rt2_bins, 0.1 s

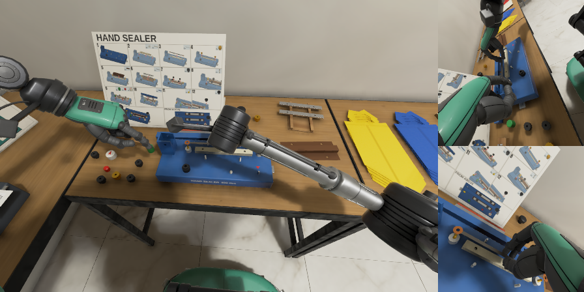R 481 23 85, 8 3 -100, 100 -5 8, 3, tips 15 37 124, 24 55 126, 6 56 125, -10 41 63, -21 40 57. L 414 270 137, 0 0 -100, -26 96 0, 0, tips 33 -78 94, 29 -110 121, 5 -40 64, -10 -37 58, -22 -37 55. Base. Head 4 43. Camera 151 6 495, 61 6 -79, 8 -100 -1

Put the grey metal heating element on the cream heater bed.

0 128 128 128 128 128 128 254 128 128 128 128 128 128 128 128 128 128 128 128 128 128 128 128 128 128 128 128 128 255 128 128 128 128 128 128 128 128 128 128 128 128 128 128 128 128 128 128 128 128
